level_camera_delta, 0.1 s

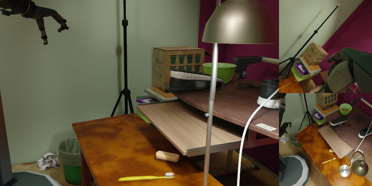R -338 29 1057, 28 88 39, 57 -48 67, 80, tips 15 -12 123, 18 106 124, 4 61 109. Camera 915, 0 25 97, 100 0 0

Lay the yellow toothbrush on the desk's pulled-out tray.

R500500500500500500490t500500500i498500500m501482469
